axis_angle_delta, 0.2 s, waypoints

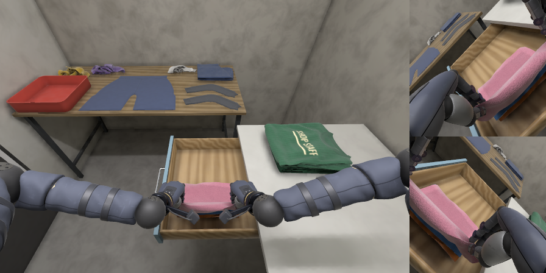R 420 -110 876, 7 2 -100, 97 25 7, 0, tips 16 32 123, 21 47 124, 4 46 125, -12 47 122, -28 49 110. L 417 89 876, 7 -2 -100, -97 23 -7, 2, tips 14 -35 125, 21 -52 126, 3 -52 126, -13 -47 122, -28 -49 110. Base. Head 0 45. Camera 132 0 1495, 71 0 -71, 0 -100 0

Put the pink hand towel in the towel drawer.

right position: 0.3 0.0 -0.6; rotation: -0.70 0.71 0.00 0.7; thumb: 0.2 2.7 -1.1; index: -0.2 -1.6 -0.9; middle: 0.1 -0.7 -0.5; ring: 0.0 0.0 0.0; little: 0.0 0.1 0.0
left position: 0.3 0.0 -0.6; rotation: 0.71 0.71 0.00 0.7; gripper: 0.0; thumb: 0.5 -3.4 -1.6; index: -0.1 2.0 -0.9; middle: 0.1 0.9 -0.5; ring: 0.0 0.0 0.0; little: 0.0 0.0 0.0
base: 0.0 0.0 0.0
